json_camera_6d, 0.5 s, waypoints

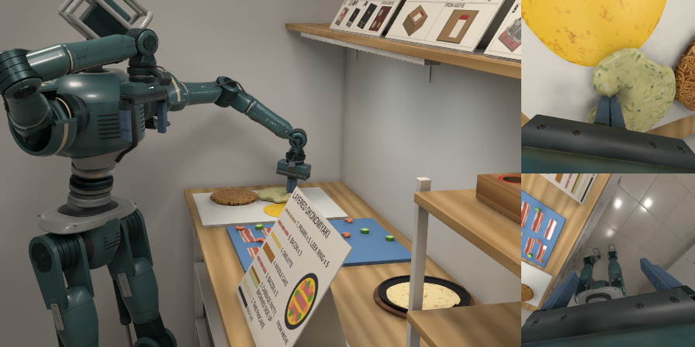R -271 -97 1597, 0 97 26, -53 22 -82, 110. L 105 76 2402, -11 95 31, -91 -22 35, 1. Base. Camera 711, 0 -97 -25
{"right": {"position": [-0.271, -0.097, 1.597], "rotation": [0.848, 0.136, -0.513, -0.531, 0.218, -0.819], "gripper": 0.110}, "left": {"position": [0.105, 0.076, 2.402], "rotation": [-0.398, 0.239, -0.886, -0.911, -0.220, 0.350], "gripper": 0.001}, "base": [0.000, 0.000, 0.000]}

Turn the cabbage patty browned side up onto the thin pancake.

{"right": {"position": [-0.270, -0.098, 1.598], "rotation": [0.847, 0.137, -0.513, -0.531, 0.217, -0.819], "gripper": 0.110}, "left": {"position": [0.101, 0.048, 2.396], "rotation": [-0.401, 0.235, -0.886, -0.910, -0.217, 0.354], "gripper": 0.003}, "base": [0.000, 0.000, 0.000]}
